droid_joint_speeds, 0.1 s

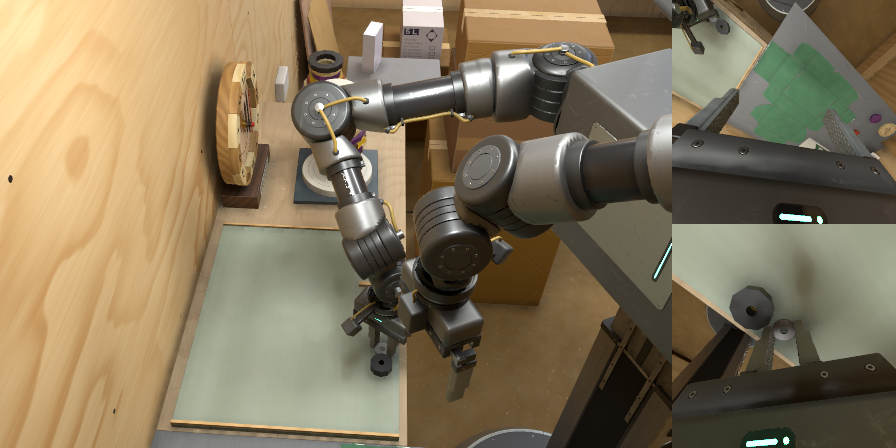R joints 81 26 -124 116 -58 -23 -36, 379 -201 24, 0 0 -100, 53 -85 0, 27. L joints 146 -1 -136 110 -30 39 -161, 454 60 396, 0 0 -100, 0 100 0, 110. Torso joints 914. Base. Camera 741 461 1091, -26 -66 -70, -93 37 0

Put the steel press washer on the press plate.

[0.17, 0.02, 0.05, 0.20, -0.13, 0.08, 0.17, 0.90, 0.00, 0.00, 0.00, 0.01, 0.00, -0.01, 0.00, 0.00, 0.001, 0.000, 0.000, 0.00]
